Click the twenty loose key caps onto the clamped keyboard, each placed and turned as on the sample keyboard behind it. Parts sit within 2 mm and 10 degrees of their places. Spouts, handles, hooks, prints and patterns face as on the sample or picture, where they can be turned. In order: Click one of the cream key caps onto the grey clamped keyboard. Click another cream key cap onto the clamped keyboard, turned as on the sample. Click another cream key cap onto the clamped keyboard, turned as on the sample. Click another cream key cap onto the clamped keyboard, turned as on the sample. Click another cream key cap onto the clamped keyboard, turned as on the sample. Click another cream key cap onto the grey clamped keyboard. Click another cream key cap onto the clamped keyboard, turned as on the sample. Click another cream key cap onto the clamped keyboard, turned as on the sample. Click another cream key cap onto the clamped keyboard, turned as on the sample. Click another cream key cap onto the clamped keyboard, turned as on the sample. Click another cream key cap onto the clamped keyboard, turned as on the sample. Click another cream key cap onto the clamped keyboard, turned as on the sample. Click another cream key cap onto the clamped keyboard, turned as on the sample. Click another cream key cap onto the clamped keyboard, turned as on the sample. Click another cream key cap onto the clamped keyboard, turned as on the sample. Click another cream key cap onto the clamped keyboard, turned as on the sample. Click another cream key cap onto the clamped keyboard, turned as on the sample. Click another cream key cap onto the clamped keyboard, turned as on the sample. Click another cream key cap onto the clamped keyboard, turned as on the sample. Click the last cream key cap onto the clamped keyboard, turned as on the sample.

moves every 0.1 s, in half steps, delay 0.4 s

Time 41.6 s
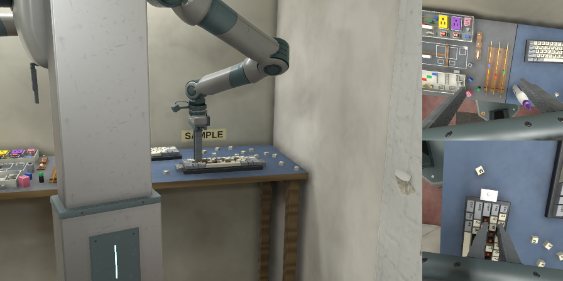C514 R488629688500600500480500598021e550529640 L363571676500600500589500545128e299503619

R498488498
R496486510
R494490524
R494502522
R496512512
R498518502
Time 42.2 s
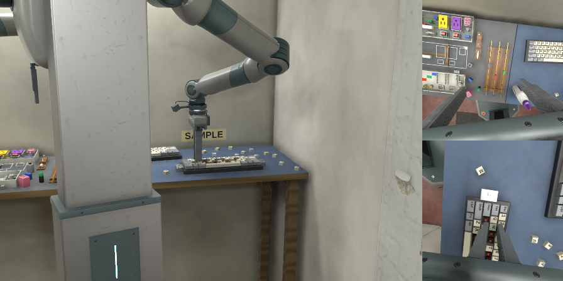C514 R488628688500600500480500598021e550528640 L363571676500600500589500545128e299503619

R500516498
R500514498
hold
hold
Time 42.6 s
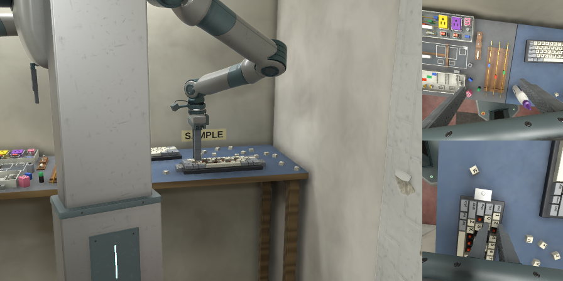C514 R487629692500600500480500598021e548530641 L363571676500600500589500545128e299503619

R500494496
R502476498500500500513
R514462504
R530456514
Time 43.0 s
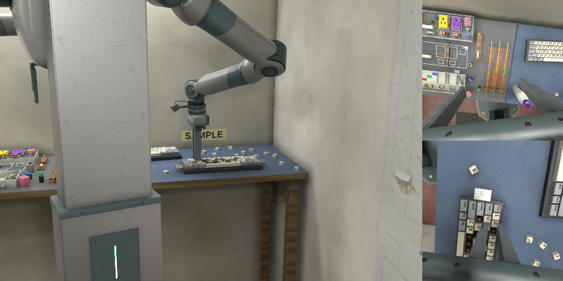C514 R487629692500600500480500598020e548530641 L363571675500600500589500545128e300503619

R562464528
R590476544
R614484560
R622490568500502500500
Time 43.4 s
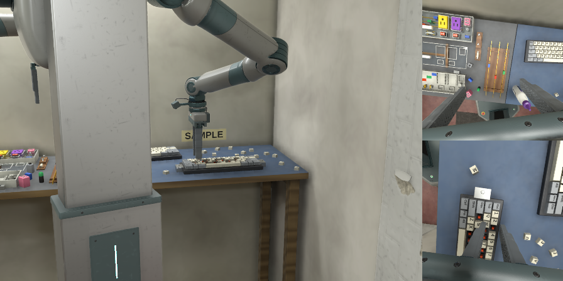C514 R488626693500600500480500598033e549528641 L363572676500600500589500545128e299503619

R626492570
R626496566
R626498566
R626502566
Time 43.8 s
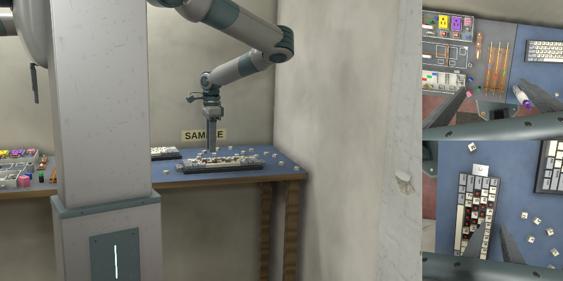C514 R506622702500600500480500598033e554517642 L363571676500600500589500545128e299503619

R624508566
R618516562
R594522548
R564526532502502498500
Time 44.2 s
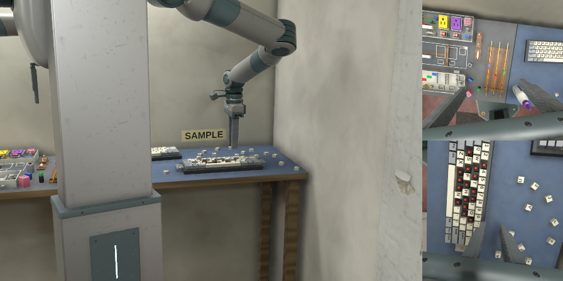C514 R528622714500600500480500598033e555514643 L363571676500600500589500545128e299503619

R534538514
R514548504
R502546498
R498536498
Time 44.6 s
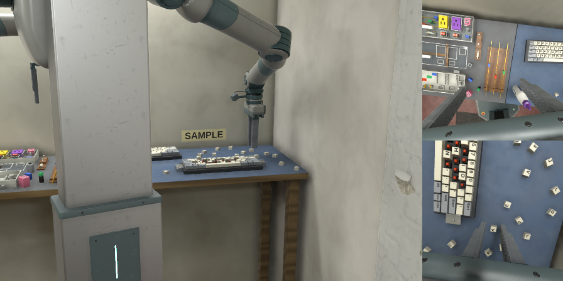C514 R545626723499600500481500598033e550520646 L363571676500600500589500545128e299503619

R498518498
hold
hold
hold
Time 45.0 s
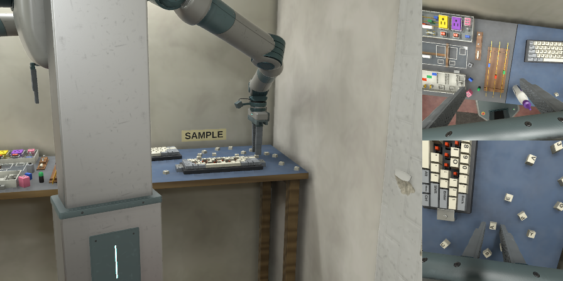C514 R547633724500600500481500598033e546525647 L363571676500600500589500545128e299503619

R500496496500500500478
hold
R500498498
hold
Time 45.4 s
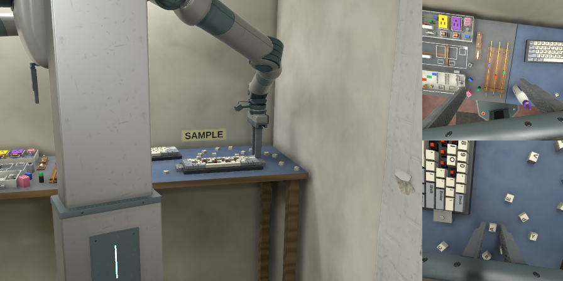C514 R547635724500600500481500598033e545527648 L363571676500600500589500545128e299503619

hold
R498498496500500500494
hold
hold
R500476496
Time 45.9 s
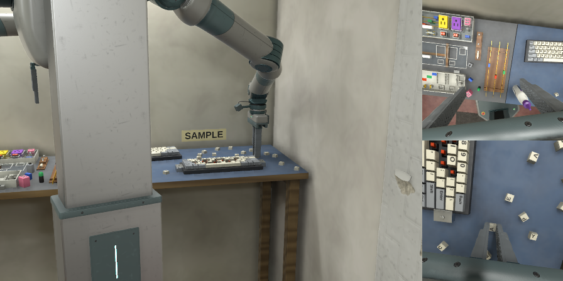C514 R547635724500600500481500598016e545527648 L363571676500600500589500545128e299503619

R498454496500502500500
R492436492500512500500
R480434484500528500500
R462446470500554500500e532470478
R446458460500578500500e528478474
R432474452500596502500
